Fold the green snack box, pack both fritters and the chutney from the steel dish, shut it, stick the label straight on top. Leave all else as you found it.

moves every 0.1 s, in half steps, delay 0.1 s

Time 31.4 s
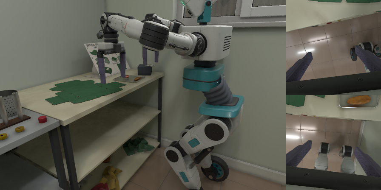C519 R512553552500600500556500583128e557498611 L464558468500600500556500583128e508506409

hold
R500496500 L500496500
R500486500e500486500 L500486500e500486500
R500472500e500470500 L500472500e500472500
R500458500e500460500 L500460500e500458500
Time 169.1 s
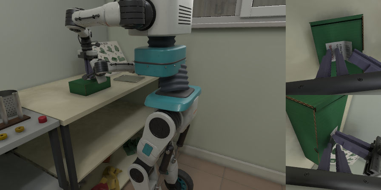C519 R423568536464535586465409522013e502550529 L413574543500600500585501448012e425490471

R544492497496484505500e564540524
R547484516494474509500e591548545
R550478534491470511500e607544558
R546476544491470511500e612532562
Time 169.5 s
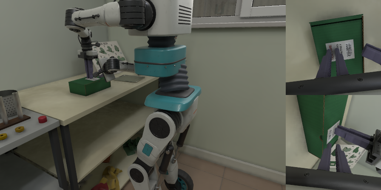C519 R431567535454537581465409522013e516558535 L413574543499600501585501448012e425490470

R542476544492472510500e598516571
R535478537496476508500e578500573
R519488521498486504500e543496546
hold
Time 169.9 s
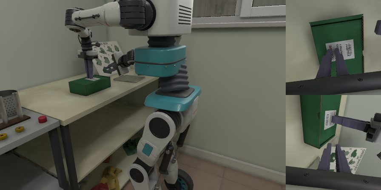C519 R442561545433537564468408520013e538562550 L413574543499600501585501448012e425490470

R500500500500500500500
hold
hold
R498502501
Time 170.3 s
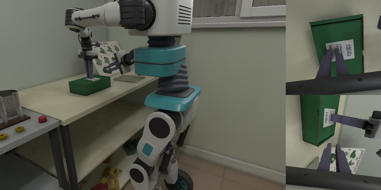C519 R442560545431537562468407520013e539561552 L413574543499600501585501448012e425490470

R498502501
R498502501
R497502502
hold
hold
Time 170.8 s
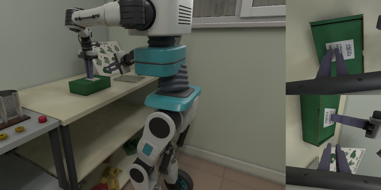C519 R442560546431537562468407520013e539561552 L413574543499600501585501448012e425490470

R500502500
hold
L500492500
L500466500
L518456490
L548472470e479468468
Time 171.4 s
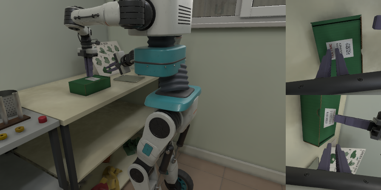C519 R442561546431537562468407520013e539561552 L413569543499600501585501448012e425489470

L550502466e482478469
L527528482
L508538494
L503534501
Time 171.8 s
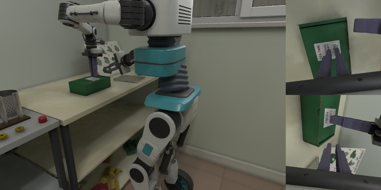C519 R442560546431537562468407520013e539561552 L421572538499600501585501448012e421485465

L501522502
L500510500
L500496500
L500474500
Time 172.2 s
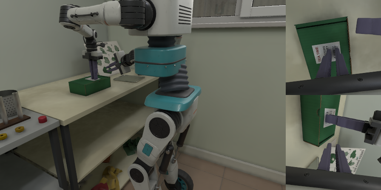C519 R442560545431537562468407520013e539561552 L421574538499600501585501448012e422487465

L500464500
hold
hold
L500500500
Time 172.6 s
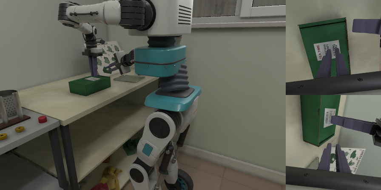C519 R442560546431537562468407520013e539561552 L421570538499600501585501448012e421485464

hold
R500500500500500500540 L497484495500500500540
R500500500500500500540 L488460486500500500540
R500500500500500500540 L473450467500500500540e484468465
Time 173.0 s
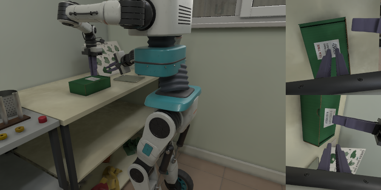C519 R442561546431537562468407520013e539561552 L421568537500600500585501448012e421484464

R500500500500500500540 L458460444500500500540e476468444
R500500500500500500526 L448470429499500498540e474476433
L444472427499500498531
L450474433
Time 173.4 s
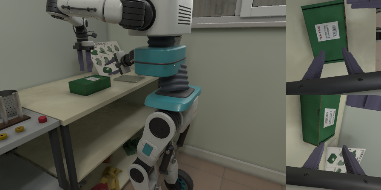C519 R442560546431537562468407520053e539561552 L411558524500600501585500448052e416478452

L458478444
L473486463
L489494483
hold
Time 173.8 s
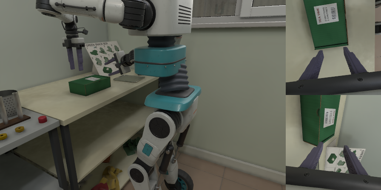C519 R442560546431537562468407520061e539561552 L403554513500600501585500448060e413476440

hold
hold
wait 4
R502498499
hold
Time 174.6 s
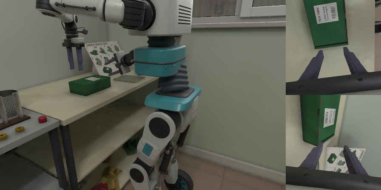C519 R442560546431537562468407520061e539561552 L403554514500600500585500448060e413476440

hold
hold
hold
hold
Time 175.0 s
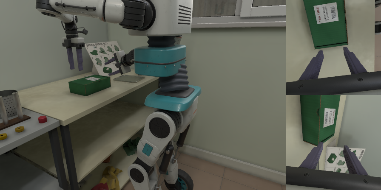C519 R442560545431537562468407520061e539561552 L403554514500600500585500448060e413476440

hold
hold
hold
hold
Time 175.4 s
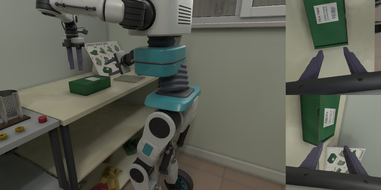C519 R442560545431537562468407520061e539561552 L403554514500600500585500448060e413476440

done
